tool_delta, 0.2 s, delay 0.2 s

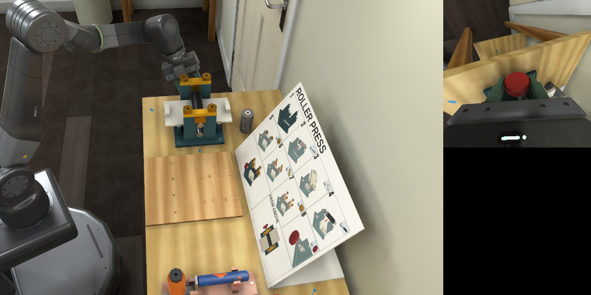R -46 894 959, 42 87 -27, 91 -40 13, 54. Base. Camera 937, 4 77 63, 100 -5 0

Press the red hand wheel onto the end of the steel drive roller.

R503500499500499500490 B500500499
